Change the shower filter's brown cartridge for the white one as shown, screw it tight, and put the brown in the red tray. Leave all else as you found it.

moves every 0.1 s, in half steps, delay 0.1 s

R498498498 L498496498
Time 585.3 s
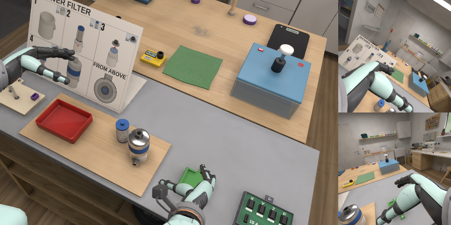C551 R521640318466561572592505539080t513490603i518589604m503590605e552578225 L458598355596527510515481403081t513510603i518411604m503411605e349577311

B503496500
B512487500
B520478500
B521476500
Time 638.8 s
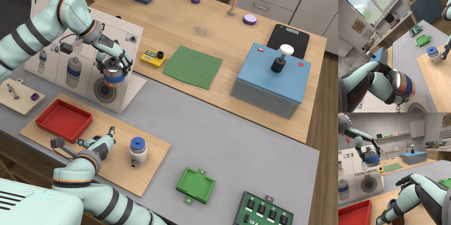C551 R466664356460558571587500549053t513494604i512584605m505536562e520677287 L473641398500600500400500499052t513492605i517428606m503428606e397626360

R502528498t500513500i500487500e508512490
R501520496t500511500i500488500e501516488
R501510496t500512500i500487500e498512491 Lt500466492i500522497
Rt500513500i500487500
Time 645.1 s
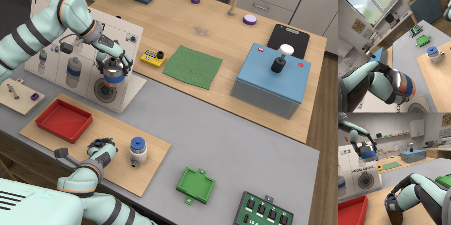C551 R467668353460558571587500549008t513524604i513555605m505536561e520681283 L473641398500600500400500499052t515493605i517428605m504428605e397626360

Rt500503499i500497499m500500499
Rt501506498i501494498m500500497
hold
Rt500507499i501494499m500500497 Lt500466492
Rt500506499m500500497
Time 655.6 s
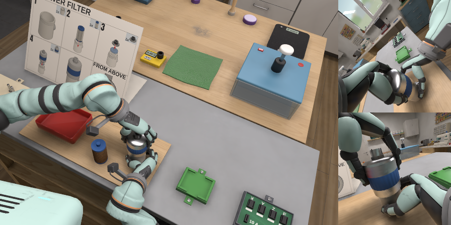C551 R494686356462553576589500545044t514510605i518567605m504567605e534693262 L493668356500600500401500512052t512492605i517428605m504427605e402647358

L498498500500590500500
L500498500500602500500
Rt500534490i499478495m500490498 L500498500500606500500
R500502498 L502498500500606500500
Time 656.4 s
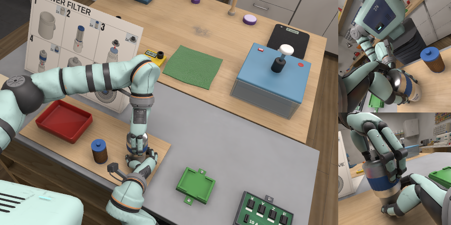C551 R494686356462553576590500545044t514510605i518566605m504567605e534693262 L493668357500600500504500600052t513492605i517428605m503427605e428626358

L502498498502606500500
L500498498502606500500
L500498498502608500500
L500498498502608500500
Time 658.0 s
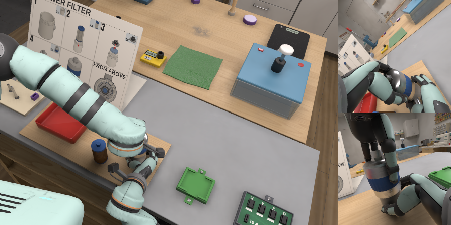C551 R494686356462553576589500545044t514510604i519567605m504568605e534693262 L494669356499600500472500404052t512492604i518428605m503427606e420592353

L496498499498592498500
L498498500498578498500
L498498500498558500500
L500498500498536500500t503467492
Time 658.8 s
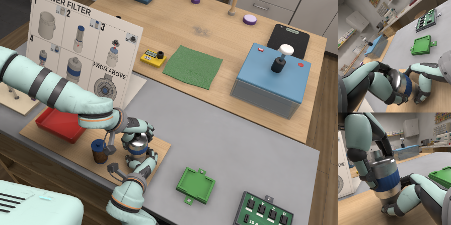C551 R494686356462553576589500545044t514510604i519567605m504568605e534693262 L493669356500600500412500453052t513492604i518428605m503427606e404597355

hold
hold
L500500500
hold
hold
L500498498
hold
hold
hold
Rt499534491
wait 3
L500498500500498500500t501477497i499515499m501509499
L500500500500494500500t500493500i500504500m500503500
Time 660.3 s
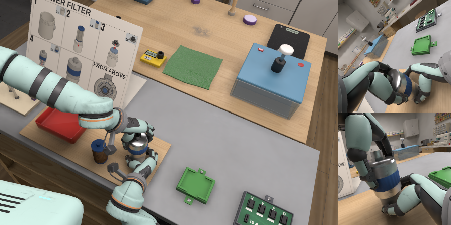C551 R494686356462553576589500545044t513510604i519567605m504568605e534693262 L493669356500600500412500452052t513492604i518428605m503427606e404597355

L500500500500490500500t500501500i500499500m500499500
L500500500500484500500t500501500i500499500m500498500
L500500500500468500500t500501500i500498500m500498500
L500498500500450500500t500501500i500498500m500498500
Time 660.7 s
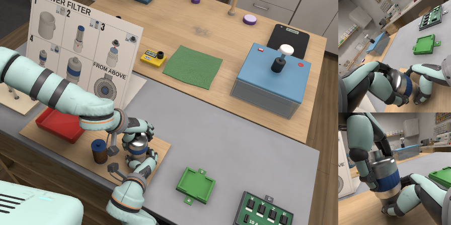C551 R494686356462553576589500545044t513510604i519567605m504568605e534693262 L493669357500600500416500446056t513495604i518426605m503426606e406597355

L500498498502426502500t501506500i500494500m500494500
L500498498502404502500t501510499i500492500m500492500
L502496498502394500500t501508500i500495500m500495500
L502496498502392500500t500502500i500499500m500499500
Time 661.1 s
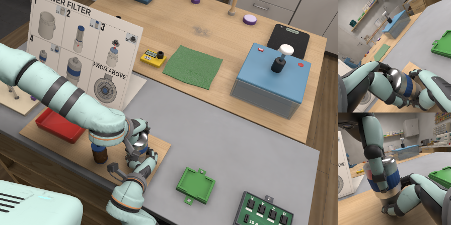C551 R494686356462553576590500545044t513510604i519567605m504568605e534693262 L493669357500600499457499410068t513501604i518420605m503420606e417594354

L500496498502392500500
L498496498502392502500
L498498498500392502500
L500498498500394500500t500499500
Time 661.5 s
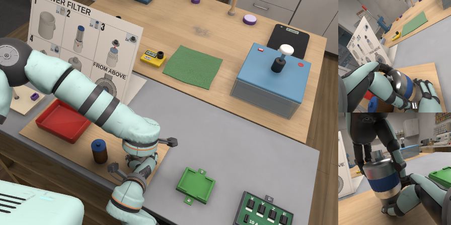C551 R494686356462553576589500545044t513510604i519567605m504568605e534693262 L493669357500600499538499407071t513503604i518419605m503419606e436593348

L500498498502394502500
L499498496500394502500
L499496496500396500500
L498498500500396500500
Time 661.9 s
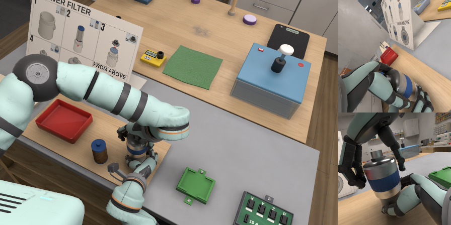C551 R494686356462553576589500545044t513510605i519567605m504568605e534694262 L493669357500600499594500466070t513502604i518419605m503419606e447599345

L500498500500396500500e505550513
L500498500500394500500
L498498500500396500500
L496498499500396500500
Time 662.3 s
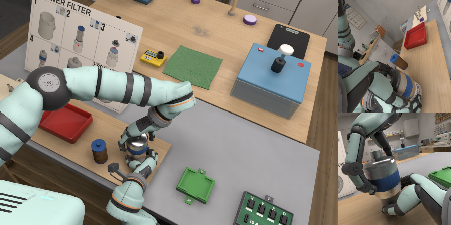C551 R494686356462553576589500545044t513510605i519567605m504568605e534694262 L494669357500600500584500555070t513502604i518419605m503419606e446611349

L497500497500394500500
L497500497500394498500
L498498500500396498500e415576533
L498496500500394498500
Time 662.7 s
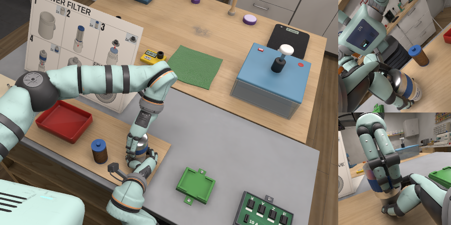C551 R494686356462553576589500545044t513510604i519567605m504568605e534694262 L493669357500600500527500596070t513502604i518419605m503419606e435621356

L498498500500392498500
L500496498500396498500
L500496498501408496500
L500496498501422496500
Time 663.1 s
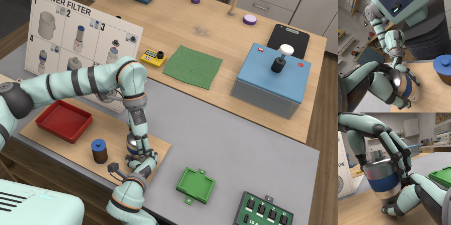C551 R494686356462553576589500545044t513510604i519567605m504568605e534694262 L493669357498600500448499585070t513502604i518419605m503419606e416637360

L500496498500442498500
L500498498500462498500
L500498498500482498500
hold
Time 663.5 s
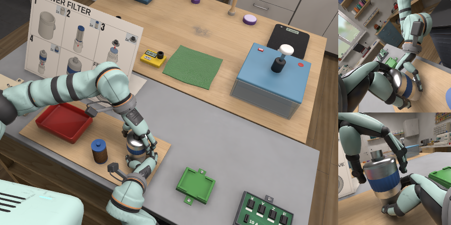C551 R494686356462553576589500545044t513510604i519567605m504568605e534694262 L493669357499600500415499553070t513502604i518419605m503419606e406643359

hold
L500498498500504500500t499497500i500502500m500502500
L500498498500510500500t499491500i500508500m500507500
L501496496500522500500t500488500i500511500m500511500
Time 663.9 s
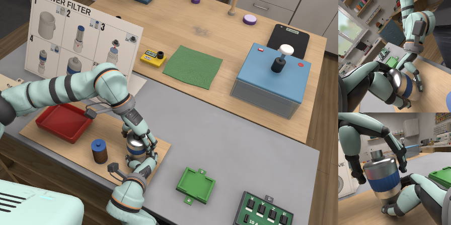C551 R494686356462553576589500545044t513510604i519567605m504568605e534694262 L493669357500600500415500552069t513501604i518419605m503419606e406643359

L501498496500538500500t500489500i500511500m500511500
L500498498502570500500t500495500i500502500m500500499
L500498500502596500500t500482499i499509500m500502499
L500498498500606500500t501470495i499518499m500507499
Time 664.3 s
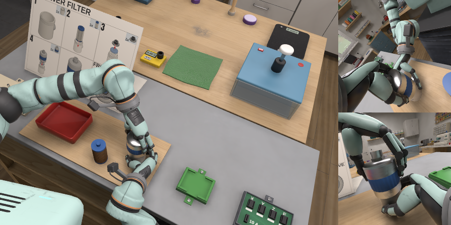C551 R494686356462553576590500545044t513510604i519567605m504568605e534694262 L493669357500600501436500577055t513494605i518427605m503427606e412639360

L500498498500608500500t501468494i499521498m500510499
L503498497500610500500t502467492i500523497m501512498
L503498497502610500500t502467492m501512498
L501498496502608500500
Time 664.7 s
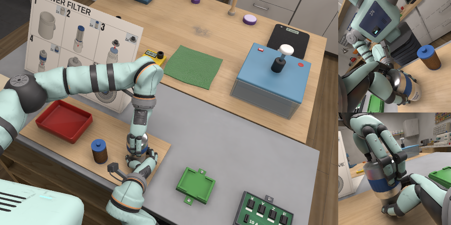C551 R494686356462553576590500545044t513510604i518567605m504568605e534694262 L493669357501600499514500599052t513492605i518427606m503427605e431624357

L501498496502610500500
Rt501534490m500490499 L498498498504610501500
L498498498504610501500
L498498498502610502500
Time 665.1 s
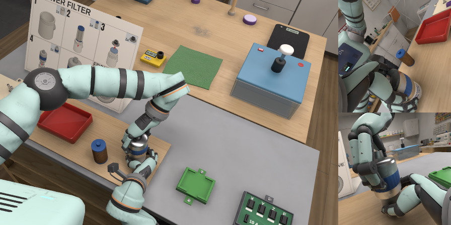C551 R494686356462553576590500545044t513510604i518567605m504568605e534694262 L493669357501600499583499556052t513492605i519427606m503427605e446610349

L498498500502610502500e503464484
L498498500502610500500
L496498499502610498500
L496498499500610498500
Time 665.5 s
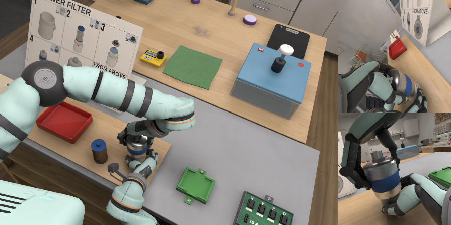C551 R494686356462553576590500545044t513510604i519567605m504568605e534693261 L494669357500600500594500465052t513492605i519428606m503427605e446599345

L498498500500610500500
L498498500500608500500
L498498500500608500500
L498498500500610498500e420496528
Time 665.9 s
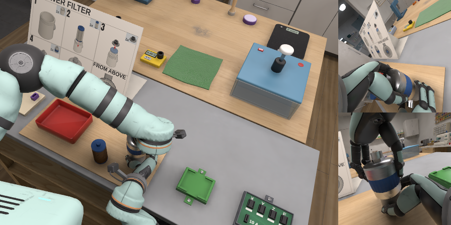C551 R494686356462553576589500545044t514510604i519567605m504568605e534693261 L494669357499600500536500407052t513493605i519428606m503428605e435592348

L498498500498610498500
L498498500498608500500
L498498500498606500500
L498498500498596498500
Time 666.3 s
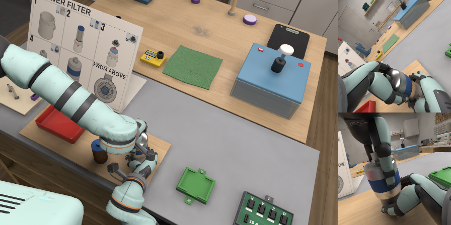C551 R494686356462553576589500545044t514510604i519567605m504568605e534693262 L493670357499600500464499407052t513492605i519428606m503427605e420593353

L498498500498580498500
L500496500498558498500t500466492i498522497
L500496500498538498500
L500496498498520498500
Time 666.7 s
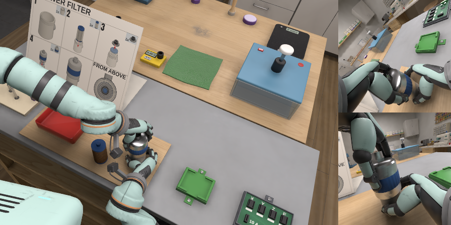C551 R494686356462553576590500545044t514510604i519567605m504568605e534693262 L493670357499600501417499445052t514492605i519428606m503427605e406597355

hold
hold
L500496500500496500500t500474495i499517498m501508499
L500498500500494500500t500491500i500506500m500503500
